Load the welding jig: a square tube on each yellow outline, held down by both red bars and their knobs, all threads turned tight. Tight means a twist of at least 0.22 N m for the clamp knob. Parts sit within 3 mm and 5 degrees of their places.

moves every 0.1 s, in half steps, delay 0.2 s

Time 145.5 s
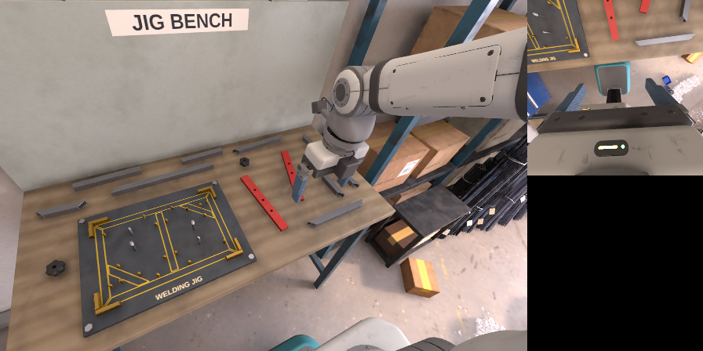C546 R541599337500600501590500543110e563499257

hold
B503500502
B510500509
B521500518
B531501530
B539501541
R497500501 B545502549
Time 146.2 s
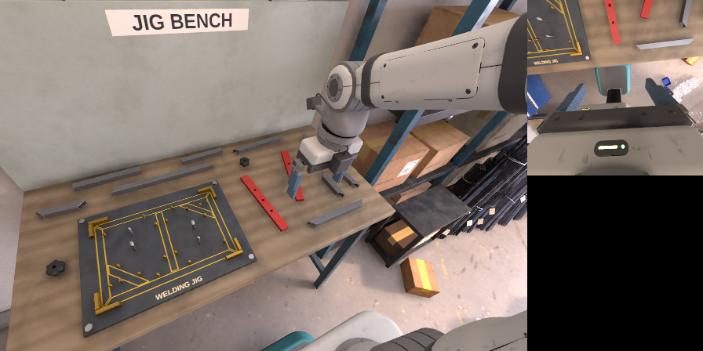C546 R537599341500600501590500544110e561499260

B549503555
B551503558
B548503557
B544504554
B537505546
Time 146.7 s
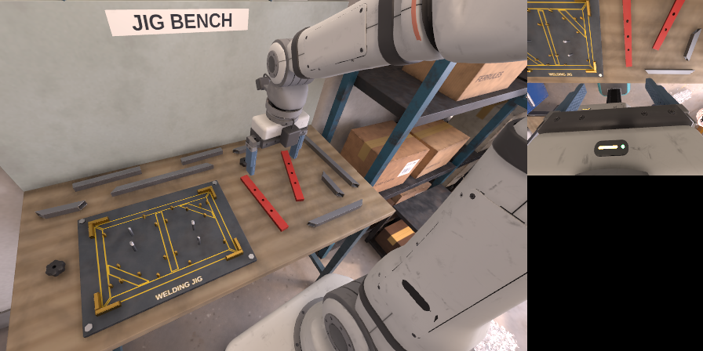C546 R513599357500600501584500555110e549499278

B527505533
B516505518
hold
R504500498
hold
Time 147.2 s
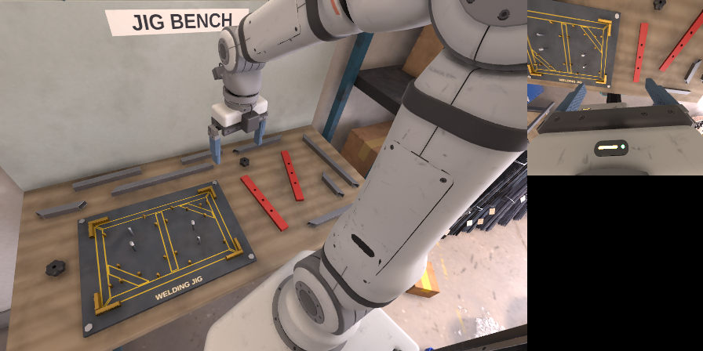C546 R495599363500600501577500564110e538499291

hold
R499500502
hold
hold
R521502511500500500460 B500500500
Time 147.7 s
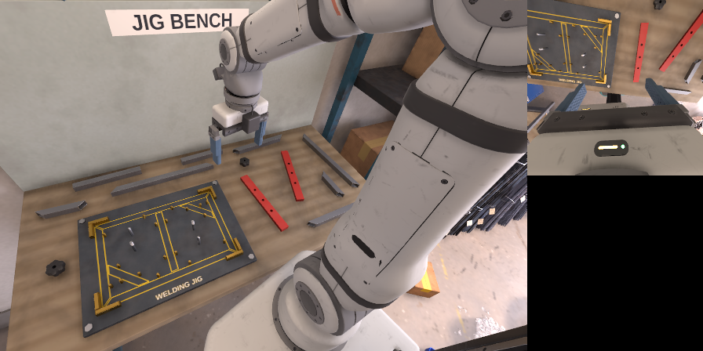C546 R496599363500600501577500564110e538499291

R543506525500502500460
R573516539500504500460
R589526549500504500460
R596540554500504500460
R596548554500504500460
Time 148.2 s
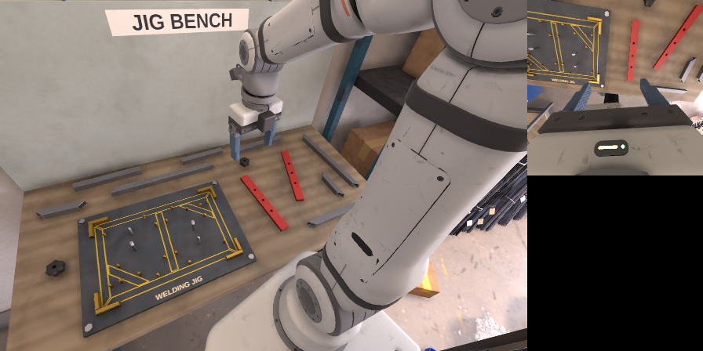C546 R504601367499600501578500563091e538499292

R596558551501502498465
R593562552501502498500
R589566549501504498500
R589568549
R588572548501504498500
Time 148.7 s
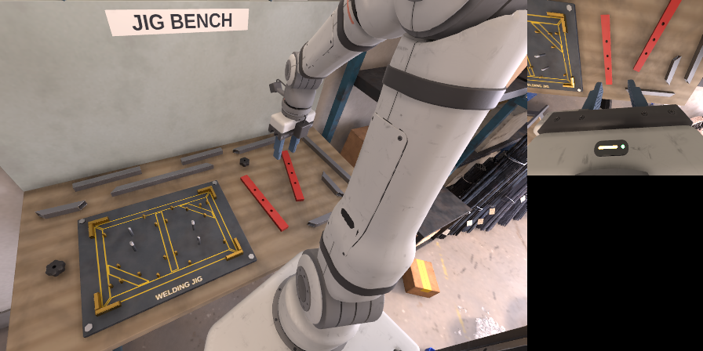C546 R529615381499600500579501561041e538500305

R588572548
R587570550501502498500
R589568549501502498500
R590566552501504498500
R592562553501504498500
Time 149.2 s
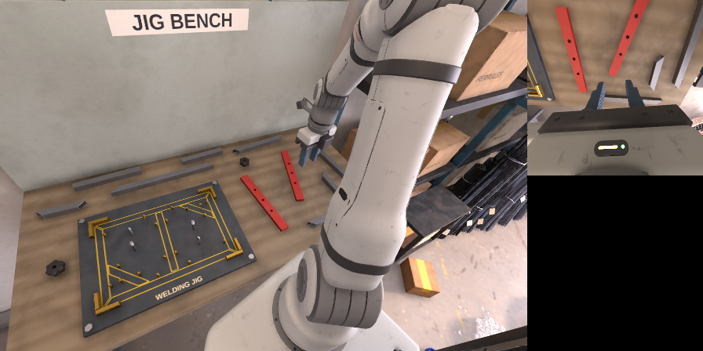C546 R551632394499600500581500558038e544507326

R593556554501504498500
R598550555501504498500
R601542557
R601534557500504500500
R598528555
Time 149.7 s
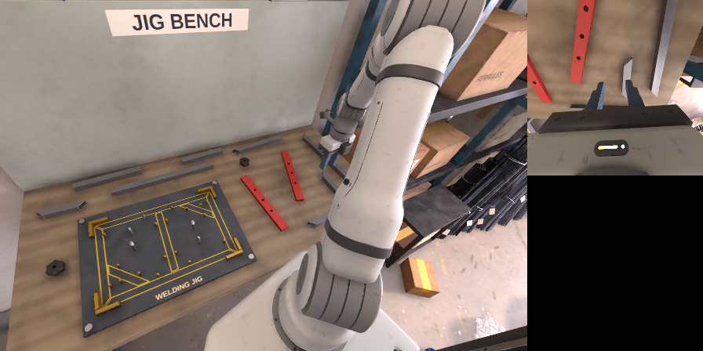C546 R575646407500600500583500555038e556518345

R588528548501504498500
R563530535
R536530522501502498500
R515518510
hold
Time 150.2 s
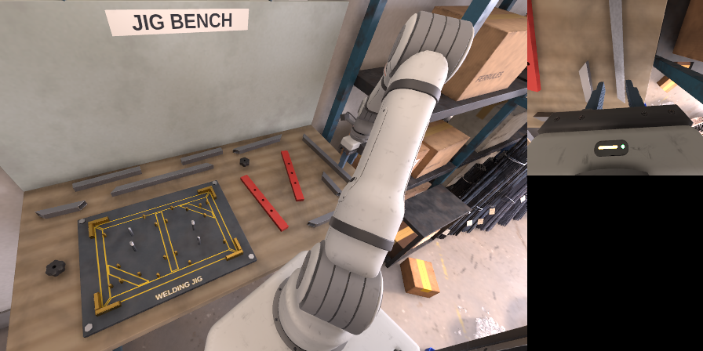C546 R595654418500600500585500553038e569531355

hold
R498500499
hold
hold
hold
hold
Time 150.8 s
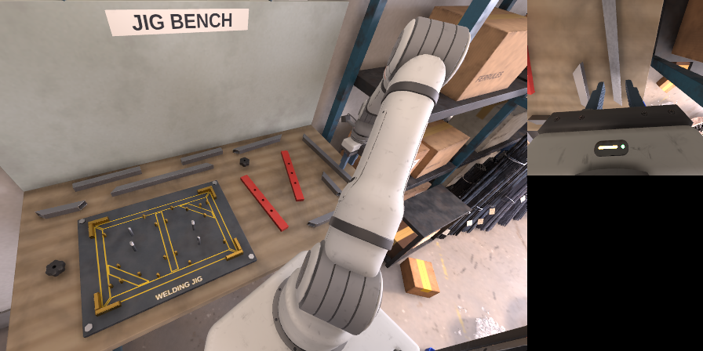C546 R596656419500600501585500553038e570533357

hold
R488500519
R477502540
R461512565
R456522577
R456536574
R465544559
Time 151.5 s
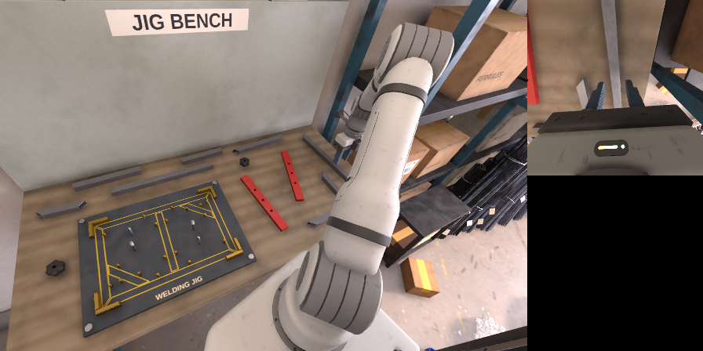C546 R591657428500600500585500553038e568536360

R479544534
R491534514
R499518502
hold
hold
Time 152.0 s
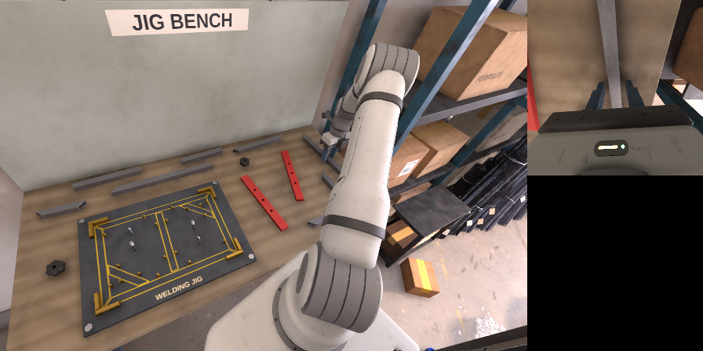C546 R585667438500600500585500553038e565548370

R501500498
hold
R500500500500500500462
hold
hold
hold
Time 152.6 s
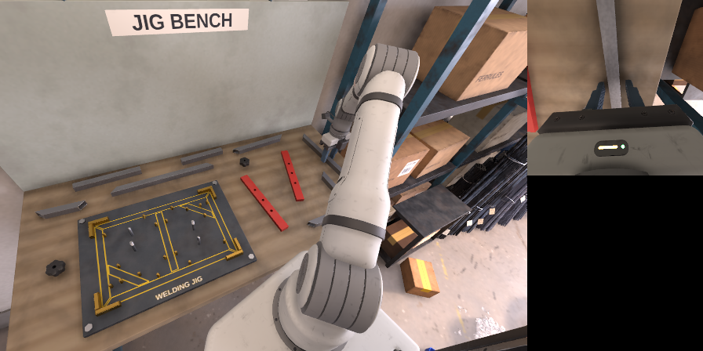C546 R585667438500600501585500553038e565548370

hold
hold
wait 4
R500478500
R498452499
R484422492500496500500
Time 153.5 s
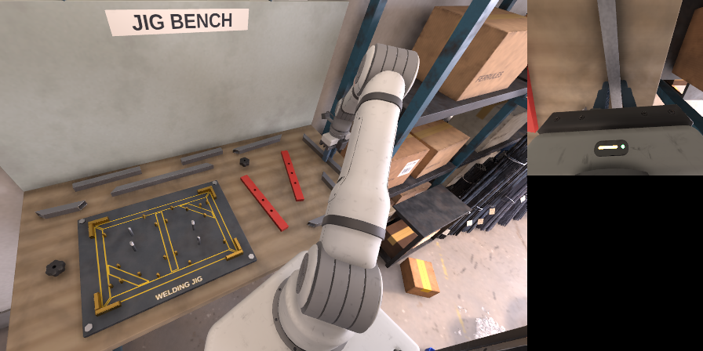C546 R585667438500600501585500553020e565548370

R465410480500490500500
R437422469500482500500
R413448457500476500500
R400476449500472500500
R396490448500470500500
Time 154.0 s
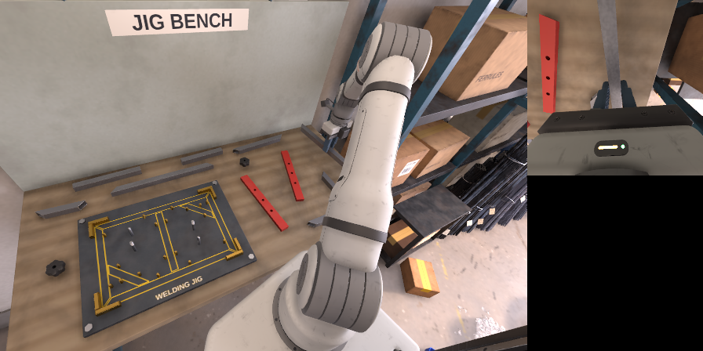C546 R579651435500600501581499558020e560536363

R396498448499470502500
R396498448499470502500
R397498447500470500500
R397496447500470500500
R396498448498470499500
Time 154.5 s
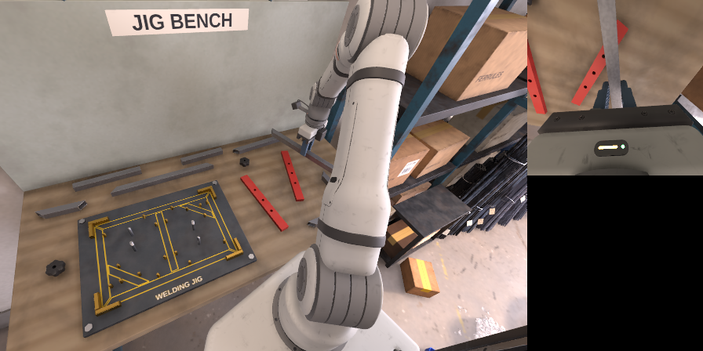C546 R553648422500600501564499577020e547525355

R396498448497470501500
R396498448499470502500
R397496447500472500500
R396496448500472500500
R396498448500470500500
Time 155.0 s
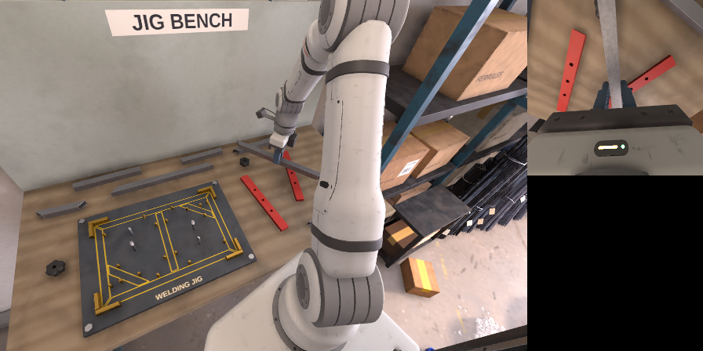C546 R526648409500600500541500591020e533520348

R396498448499470502500
R397498449499470502500
R396496448499470502500
R396498448500470500500
R396498448500470500500
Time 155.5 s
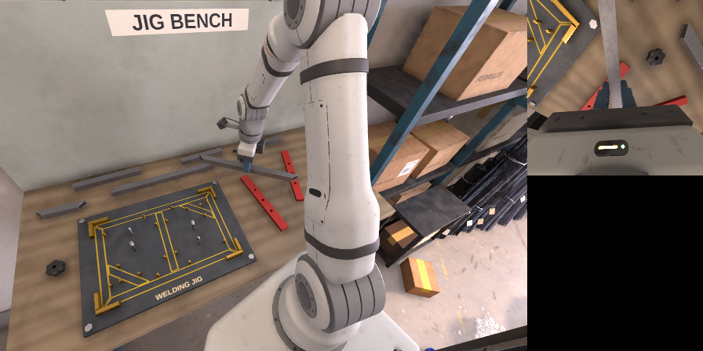C546 R500648396500600501517499599020e520517341

R394498450499470502500
R394498450499470502500
R394498450499470502500
R396498448500470500500
R396498451502472501500
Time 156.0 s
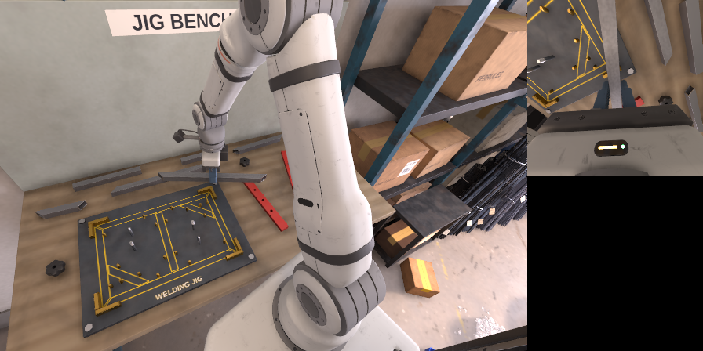C546 R474648383500600500491500600020e507517335

R396498451502472501500
R397500449499472502500
R406506455499472502500
R420516461499476502500
R448524477500486500500
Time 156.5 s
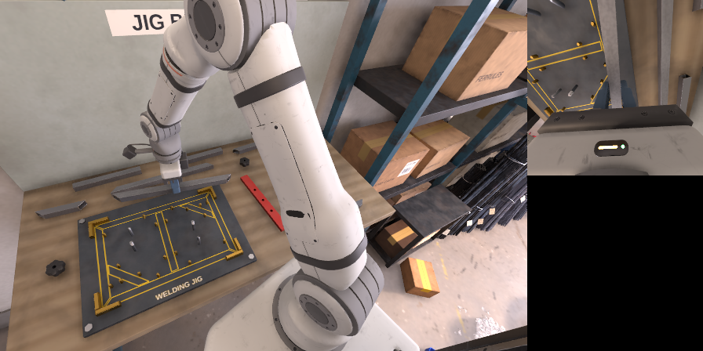C546 R448648370500600501466499594020e494520328

R472526487500494500500
R490524496
R498518499
R500514500
R502510501
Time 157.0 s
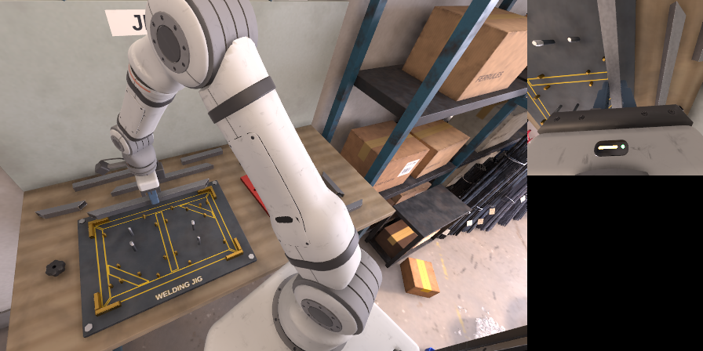C546 R436654364500600501455499589020e485525328

R502508501
R502504501500498500500
hold
hold
hold
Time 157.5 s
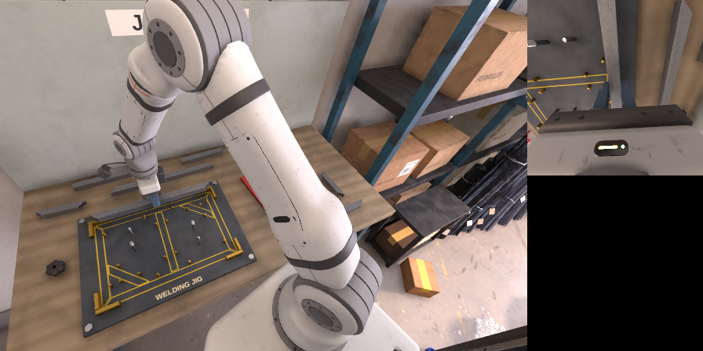C546 R436657364500600501455499589020e484527329

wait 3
R502500494
R501502491
R503506492
R502510497
R501514498
R500516500
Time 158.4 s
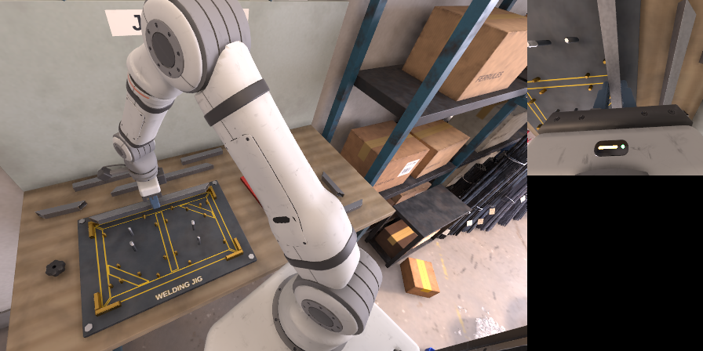C546 R436658363500600501455499589020e483527328

R500516500
R500514500
R499514502
R499512502
hold
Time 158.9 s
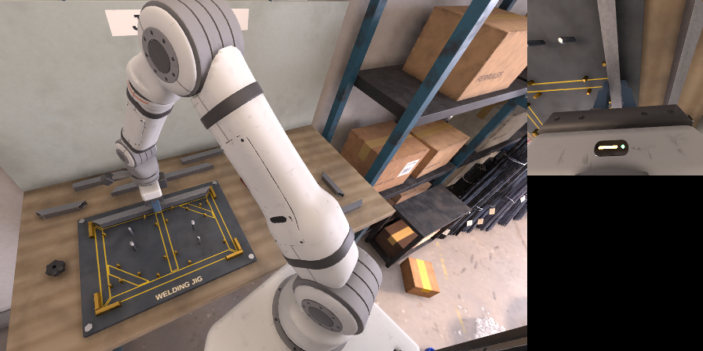C546 R436662363500600501455499589020e481530330

hold
R499502502500500500510
hold
hold
hold
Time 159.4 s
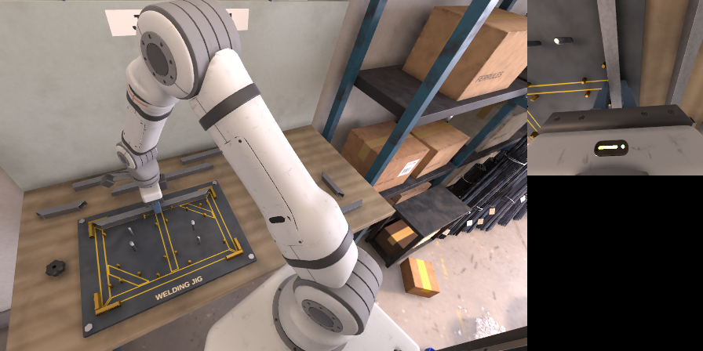C546 R436664363500600501455499589021e481531331

hold
hold
R501476498
R502450504
R509428527
R519426557500498500508
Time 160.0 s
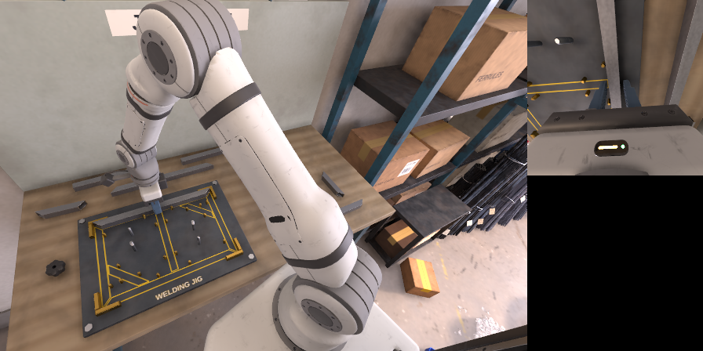C546 R436662363500600501455499589030e481530330

R527444588
R535468605
R537492613500498500500
R536502615
R534514607
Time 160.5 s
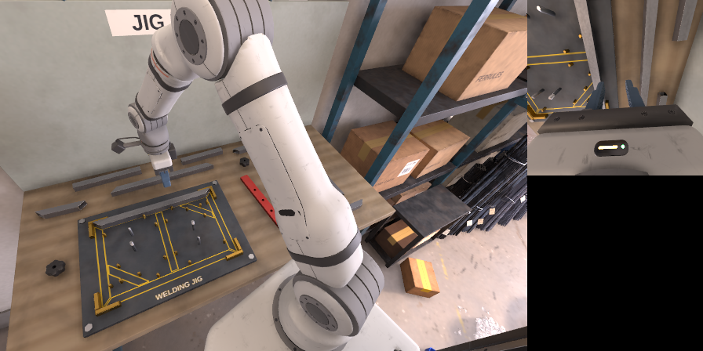C546 R442648382500600500454499589038e490525333

R530524595
R523530569
R514530542
R505518518
R501506506502498501500
